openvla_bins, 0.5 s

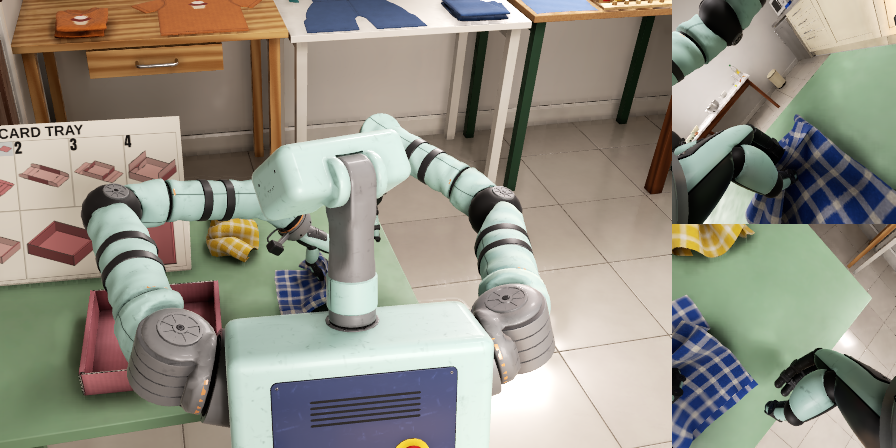R 76 22 1562, 11 98 -17, -14 18 97, 18, tips 13 24 105, 18 55 105, 3 54 106. L -23 100 1490, -2 82 57, -99 8 -14, 1, tips 13 -34 102, 17 -48 104, 3 -47 104. Base. Camera 972, 3 -82 -57

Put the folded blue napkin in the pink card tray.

128 128 128 128 128 128 55 128 128 128 128 128 128 128 128 128 129 104 111 128 128 128 0 128 128 128 128 128 128 128 128 128 128 128 128
